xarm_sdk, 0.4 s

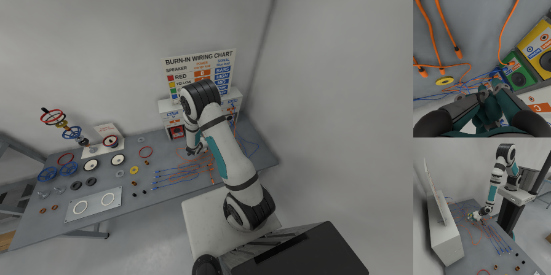R 565 -15 83, 52 -43 -74, 57 -47 67, 46, tips 0 36 64, -15 13 82, 17 23 147, -17 23 147, 14 2 78. Base. Camera 13 163 918, 57 -20 -80, -33 -94 0
arm.set_servo_cartesian([565.2, -14.9, 83.0, 137.8, 0.0, 50.2])
arm.set_gripper_position(248)
arm.move_thumb(0.0, 36.2, 63.7)
arm.move_index(-15.4, 13.1, 82.1)
arm.move_middle(17.2, 23.3, 146.8)
arm.move_ring(-16.9, 22.6, 146.8)
arm.move_little(14.0, 2.4, 78.0)
base.move(0.0, 0.0, 0.0)

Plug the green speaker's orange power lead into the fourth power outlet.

arm.set_servo_cartesian([541.2, -3.0, 54.1, 140.3, 0.1, 26.5])
arm.set_gripper_position(238)
arm.move_thumb(0.0, 33.0, 90.7)
arm.move_index(5.9, -2.1, 23.6)
arm.move_middle(17.1, 23.2, 146.9)
arm.move_ring(-16.8, 22.5, 146.8)
arm.move_little(-4.7, 4.8, 19.5)
base.move(0.2, 0.0, 0.0)
